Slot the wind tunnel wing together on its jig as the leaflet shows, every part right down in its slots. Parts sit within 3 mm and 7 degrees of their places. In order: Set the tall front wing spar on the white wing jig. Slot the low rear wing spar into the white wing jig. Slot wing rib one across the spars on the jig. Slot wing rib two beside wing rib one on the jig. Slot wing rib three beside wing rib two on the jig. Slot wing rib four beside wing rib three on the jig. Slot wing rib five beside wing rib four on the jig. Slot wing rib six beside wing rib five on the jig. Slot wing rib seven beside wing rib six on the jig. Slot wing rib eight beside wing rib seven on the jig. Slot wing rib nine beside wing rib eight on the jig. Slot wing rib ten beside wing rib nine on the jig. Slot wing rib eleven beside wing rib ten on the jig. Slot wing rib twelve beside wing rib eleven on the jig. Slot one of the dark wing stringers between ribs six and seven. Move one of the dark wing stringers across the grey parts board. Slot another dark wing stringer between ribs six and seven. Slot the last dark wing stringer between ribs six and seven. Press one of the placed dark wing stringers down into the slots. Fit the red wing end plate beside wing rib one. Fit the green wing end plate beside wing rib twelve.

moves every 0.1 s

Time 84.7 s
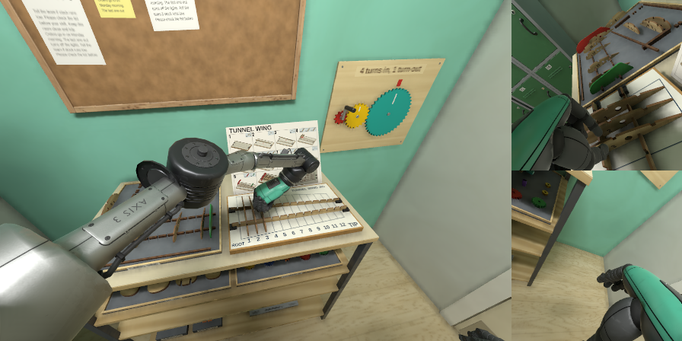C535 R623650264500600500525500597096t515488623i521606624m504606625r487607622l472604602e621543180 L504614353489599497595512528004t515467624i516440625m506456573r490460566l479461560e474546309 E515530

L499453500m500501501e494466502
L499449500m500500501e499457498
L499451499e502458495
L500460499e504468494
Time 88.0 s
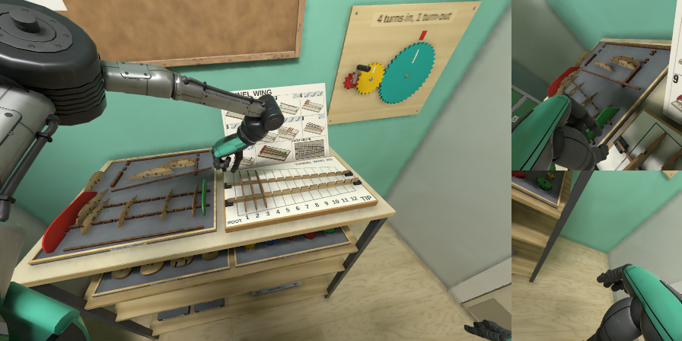C539 R621647255500600500525500597096t515488623i521606624m504606625r487607622l472604602e617540171 L473586353489599501598511485004t515467624i516440625m506456574r490460566l479461560e440510303 E515530

L456500514500519500500
L456500514500520500500e446511489
L455500513500520501500e443519487
L455500513500519500500e442526483
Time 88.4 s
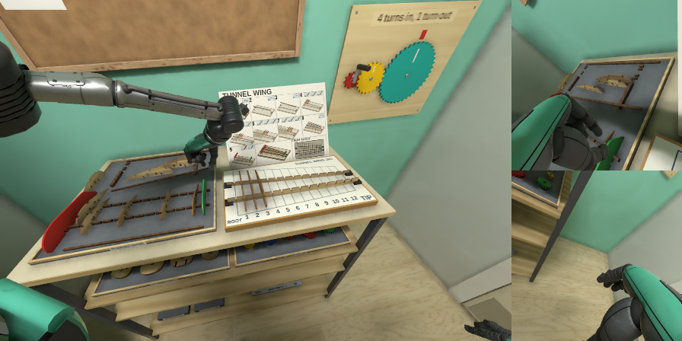C539 R621647255499600500525500597096t515488623i521606624m504606625r487607622l472604602e617540171 L455586358490599504590511458004t515467624i516440625m506456574r490460566l479461560e418512298 E515530

L456499514500520500500e445528478
L455501514500520500500e447534474
L455500514500519500500e453533471
L454500514500519500500
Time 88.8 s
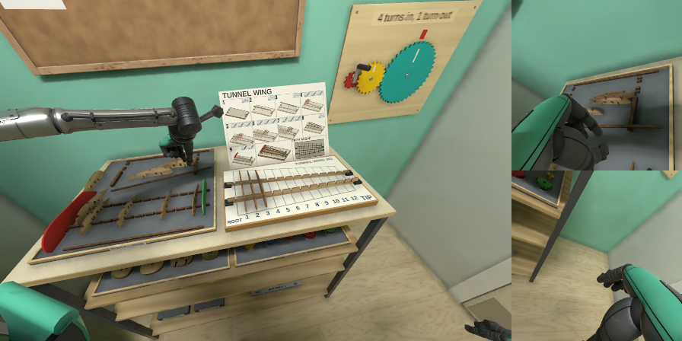C539 R621647255500600500525500597096t515488623i521606624m504606625r487607622l472604602e617539171 L437585364492600506575510434004t515467624i516440625m506456574r490460566l479461560e397525287 E515530

L455500513500520500500
L455499513501520500500
L455500514501520500500
L455500514500520500500
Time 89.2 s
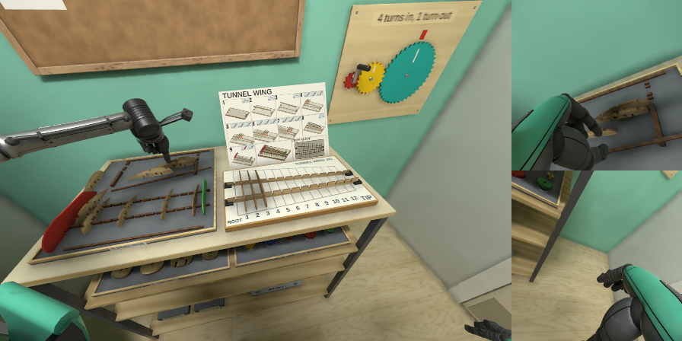C539 R621647255500600500525500597096t515488623i521606624m504606625r487607622l472604602e617539171 L418585369494600508553510416004t515467624i516440625m506456574r490460566l479461560e385533274 E515530

L456500514500520499500
L459506513501518499500
L464516512501516500500
L476524508500511500500
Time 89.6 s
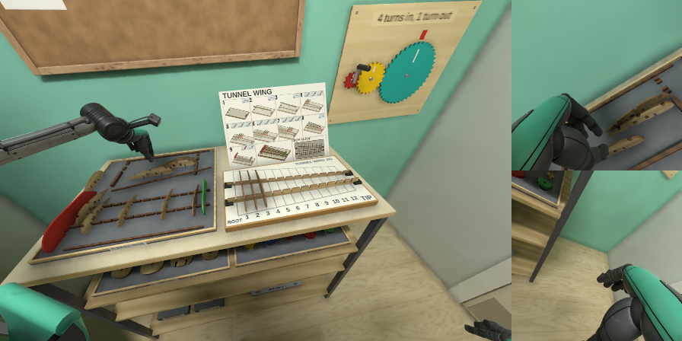C539 R621647255500600500525500597096t515488623i521606624m504606625r487607622l472604602e617540171 L401588374497600509530510405004t515467624i516440625m506456574r490460566l479461560e380539266 E515530

L489525504
L498519501500501499500
hold
L501501500
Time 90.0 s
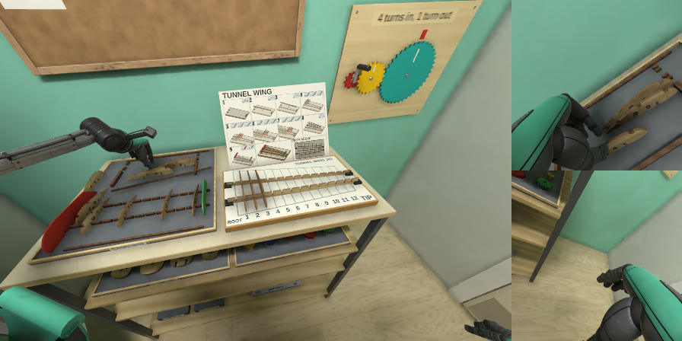C539 R621647255500600500525500597096t515488623i521606624m504606625r487607622l472604602e617539171 L398596375498600509526509404004t515467624i516440625m506456574r490460566l479461560e380540266 E515530

hold
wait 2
L500505501
L500510501500501500500
L500512501
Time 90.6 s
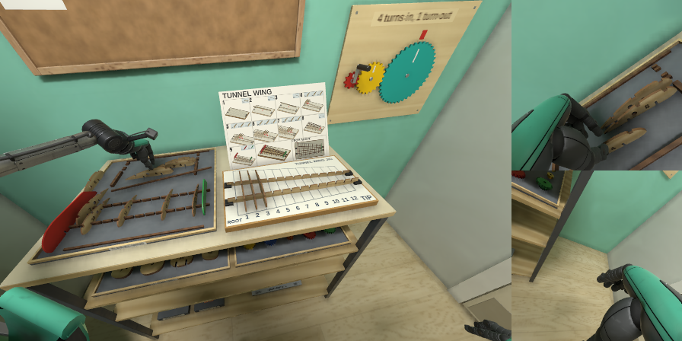C539 R621647255500600500525500597096t515488623i521606624m504606625r487607622l472604602e617540171 L398598375498600509525510404004t515467624i516440625m506456574r490460566l479461560e381540267 E515530

L500511500
L500509500
L500507500
L500504500
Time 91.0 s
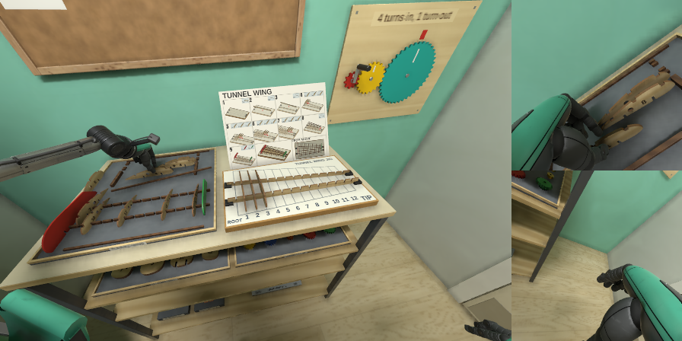C539 R621647255500600500525500597096t515488623i521606624m504606625r487607622l472604602e617540171 L398601376498600509525509404004t515467624i516440625m506456574r490460566l479461560e381540267 E515530

hold
hold
hold
Lt500495500i500504500
hold
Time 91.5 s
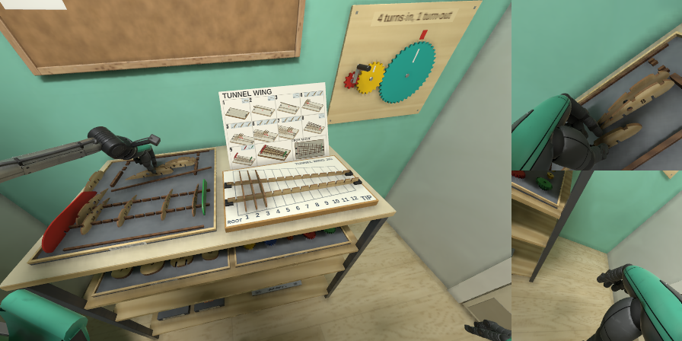C539 R621647255500600500525500597096t515488623i521606624m504606625r487607622l472604602e617540171 L398602376498600509525509404002t515465624i516441625m506456574r490460566l479461560e381540267 E515530

Lt500495500
Lt500495500i500504500
Lt500495500i500504500
Lt500495500i500504500
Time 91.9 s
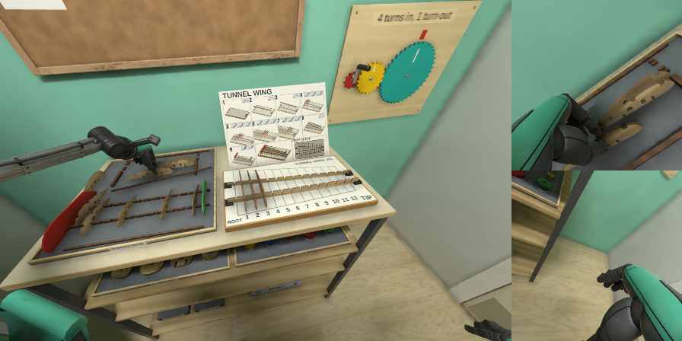C539 R621647255500600500525500597096t515488623i521606624m504606625r487607622l472604602e617540171 L398602376498600509525509404000t515461625i516444626m506456574r490460566l479461560e381540267 E515530

Lt501497499i501503499
Lt501493497i501507497m500500497r500500498l500500498
Lr500500497
Lt500491497i501509497m500500497l501500497
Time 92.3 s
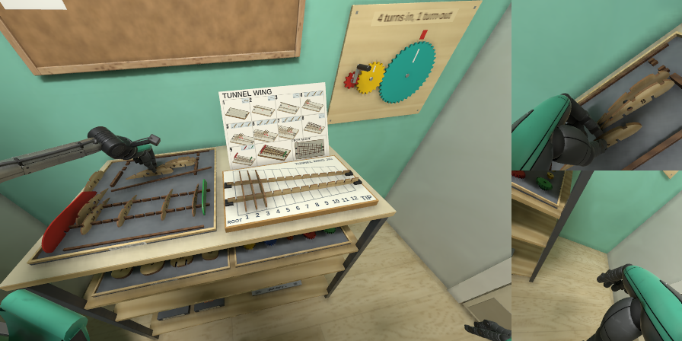C539 R621647255500600500525500597096t515488623i521606624m504606625r487607622l472604602e617539171 L398602375498600509525509404000t515460624i516445625m506456572r490460564l479461558e381540267 E515530

Lt501491498m500500497r500500497
Lm500500497r500500497l501500498
Lm500500497l500500498
L500494500m500500497r500500497l500500498
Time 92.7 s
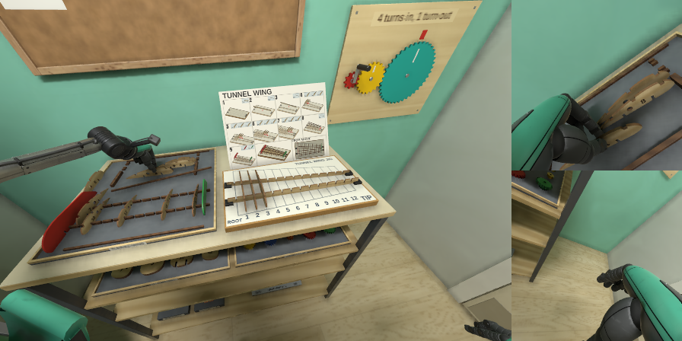C539 R621647255500600500525500597096t515488623i521606624m504606625r487607622l472604602e617540171 L398602375498600509525509404000t515460625i516445626m506456568r490460561l479460555e381540267 E515530

L500483500
L500469499m500500497r500499498l500499498
L500457499
L505451498500502500500
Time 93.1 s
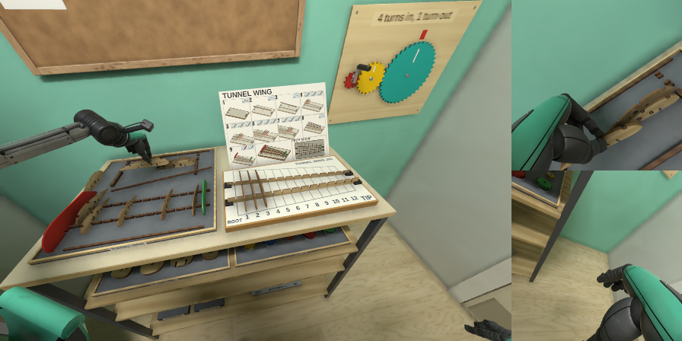C539 R621647255500600500525500597096t515488623i521606624m504606625r487607622l472604602e617540171 L398588375498600510525510404000t515460625i516445626m506456565r490460559l479460553e380539266 E515530

L515453496500506500500r499499499l500499499
L528466492499511500500
L539483489499516499500
L546496487499519498500r500498499
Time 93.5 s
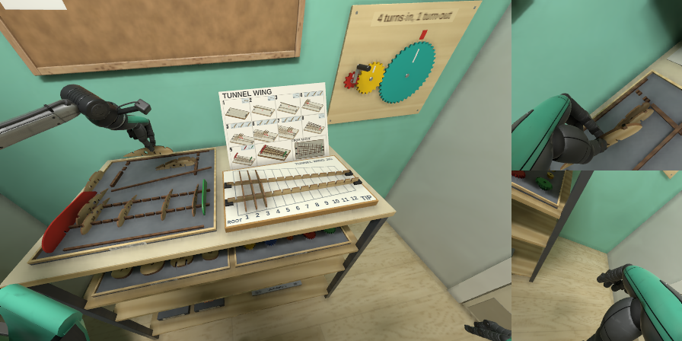C539 R621647255500600500525500597096t515488623i521606624m504606625r487607622l472604602e617540171 L411576372500600509507509401000t515460625i516445626m506456565r490459558l478459552e380538265 E515530

L548500486499520498500
L548500486499520499500
L548500487498520499500
L548500487498519498500e504493509
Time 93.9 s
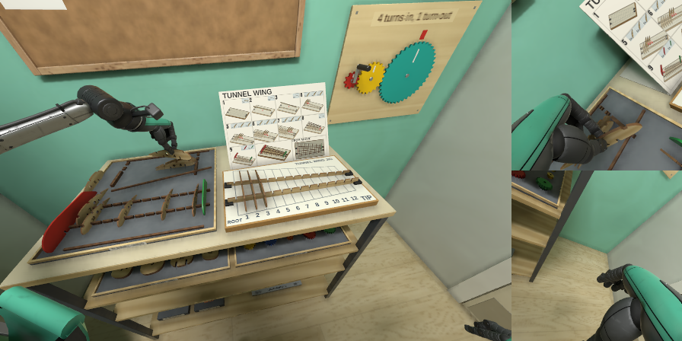C539 R621647255500600500525500597096t515488623i521606624m504606625r487607622l472604602e617540171 L431577367504600507479507402000t515460625i516445626m506456565r490457557l478459552e381538267 E515530

L549500487499519498500e505492510
L548500486499520498500e506492512
L548501486498520498500e508492513
Re499500500 L548500487499520498500e509491515
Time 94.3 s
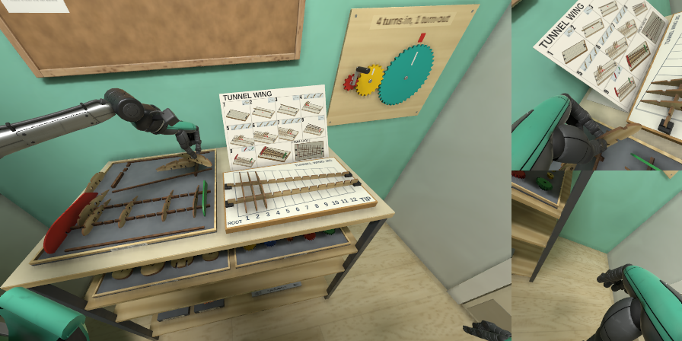C539 R621648256500600500525500597096t515488623i521606624m504606625r487607622l472604602e618541172 L451578362508600503453507412000t515460625i516445626m506456565r490457557l478459552e383536272 E515530

L548500487499520498500e511490517
L548500487499519498500e513491518
L548498487499519498500
L548501486498520498500
